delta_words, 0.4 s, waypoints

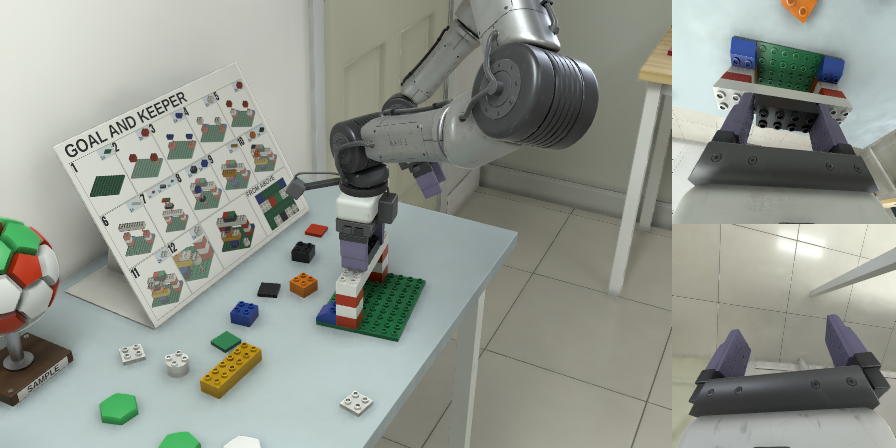R 205 808 1562, 43 85 -28, -20 -22 -96, 94. L 36 643 1036, 0 100 0, 34 0 94, 68. Base. Camera 1492, 0 50 87, 100 1 0

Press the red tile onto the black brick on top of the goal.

R right 0 L left 1 up 19 away 1 B500500500
